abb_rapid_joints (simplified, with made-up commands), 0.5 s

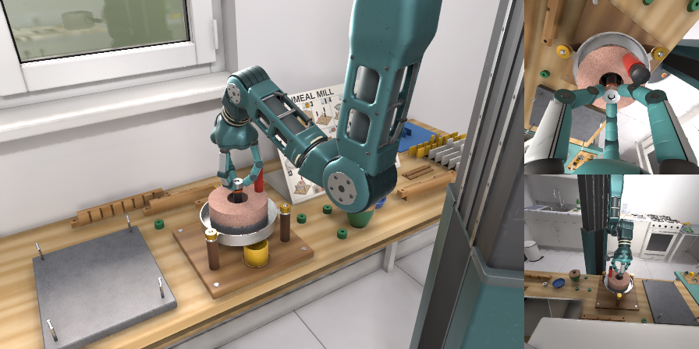R joints 36 -3 120 -8 -78 -169, 342 -212 170, 0 0 -100, -66 75 0, 22, tips 0 -20 152, 17 10 152, -17 10 152. Torso joints 820. Base. Camera 140 552 633, 16 -85 -50, -98 -18 -2
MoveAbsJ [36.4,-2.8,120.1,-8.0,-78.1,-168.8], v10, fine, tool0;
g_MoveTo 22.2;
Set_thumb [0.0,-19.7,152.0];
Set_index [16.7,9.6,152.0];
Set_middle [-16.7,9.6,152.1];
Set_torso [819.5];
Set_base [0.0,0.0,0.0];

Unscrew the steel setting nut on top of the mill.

MoveAbsJ [30.5,-0.2,117.4,-26.8,-86.7,-141.2], v200, fine, tool0;
g_MoveTo 29.1;
Set_thumb [0.0,-23.2,151.5];
Set_index [19.1,11.5,151.6];
Set_middle [-19.3,11.0,151.4];
